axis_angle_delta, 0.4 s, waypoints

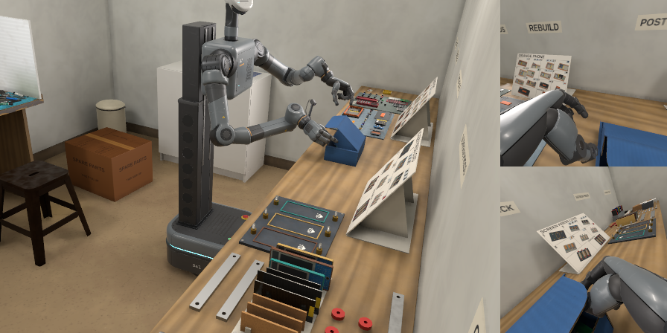R 603 -143 915, 85 22 -47, 26 -97 2, 0, tips 17 36 124, 24 53 125, 6 45 63, -14 43 56. L 591 106 1019, 32 -50 -81, -87 -50 -4, 31, tips 17 -14 124, 26 -78 125, 6 -44 75, -13 -40 67. Base. Camera 802 -1877 1574, -28 86 -43, 94 34 7

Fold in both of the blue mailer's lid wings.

right position: 0.0 0.0 -0.1; rotation: -0.19 0.64 0.74 0.2; thumb: 0.1 0.9 -0.3; index: -0.1 -0.9 -0.3; middle: 0.0 0.0 0.0; ring: 0.0 0.0 0.0
left position: 0.8 -4.3 1.4; rotation: 0.60 0.50 -0.63 17.1; gripper: 3.0; thumb: 0.0 0.0 0.0; index: 0.0 0.0 0.0; middle: 0.0 0.0 0.0; ring: 0.0 0.0 -0.1
base: 0.0 0.0 0.0
